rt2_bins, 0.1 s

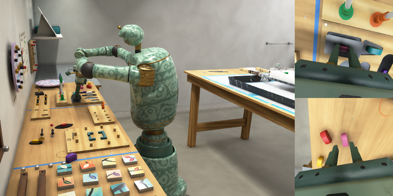R 516 -476 69, 1 -1 -100, 79 61 0, 32. L 512 -115 57, 22 4 -98, 18 -98 0, 25. Base. Camera 303 1677 557, -14 -95 -28, -99 14 3

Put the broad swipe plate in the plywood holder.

0 128 128 128 128 128 128 181 128 128 128 128 128 128 255 128 128 128
